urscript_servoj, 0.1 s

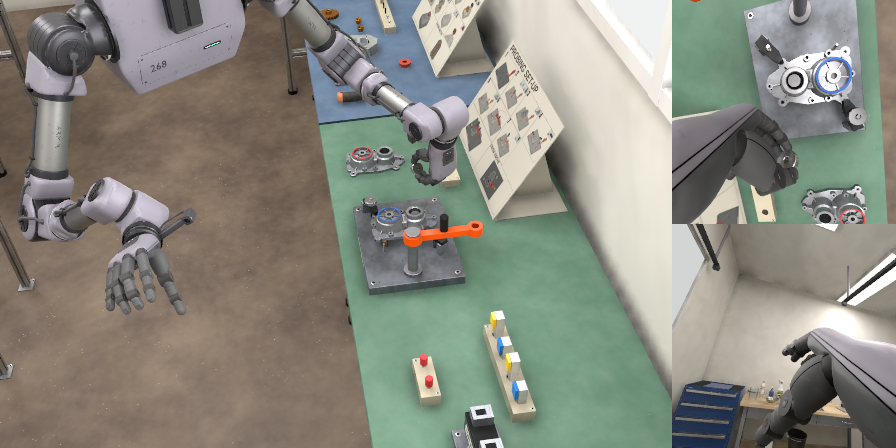R joints 2 25 129 146 50 -109, 569 -331 465, 88 -15 -44, 31 -50 80, 96, tips 15 -12 123, 26 105 124, 5 106 125, -16 106 122, -40 102 103. L joints -7 33 97 32 -106 2, 252 464 134, -81 4 -59, -59 0 81, 22, tips 15 -28 124, 22 -65 125, 5 -63 125, -12 -43 56, -28 -40 51. Torso joints 681. Base. Camera 1423 -563 1333, -63 41 -66, 60 80 -7
servoj([0.0360, 0.4379, 2.2503, 2.5500, 0.8722, -1.8996]) # right
rq_move(0) # right
set_thumb([0.015, -0.012, 0.123]) # right
set_index([0.026, 0.105, 0.124]) # right
set_middle([0.005, 0.106, 0.125]) # right
set_ring([-0.016, 0.106, 0.122]) # right
set_little([-0.040, 0.102, 0.103]) # right
servoj([-0.1191, 0.5809, 1.6906, 0.5599, -1.8486, 0.0305]) # left
rq_move(197) # left
set_thumb([0.015, -0.028, 0.124]) # left
set_index([0.022, -0.065, 0.125]) # left
set_middle([0.005, -0.063, 0.125]) # left
set_ring([-0.012, -0.043, 0.056]) # left
set_little([-0.028, -0.040, 0.051]) # left
set_torso([0.681])
set_base([0.000, 0.000, 0.0000])

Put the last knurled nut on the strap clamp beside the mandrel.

servoj([0.0360, 0.4392, 2.2501, 2.5516, 0.8720, -1.8990]) # right
servoj([-0.0772, 0.4938, 1.6850, 0.3856, -1.8907, 0.2712]) # left
rq_move(237) # left
set_thumb([0.017, -0.046, 0.119]) # left
set_index([0.021, -0.055, 0.122]) # left
set_middle([0.005, -0.055, 0.121]) # left
set_ring([-0.012, -0.044, 0.056]) # left
set_little([-0.027, -0.040, 0.051]) # left
set_base([0.000, 0.000, 0.0002])
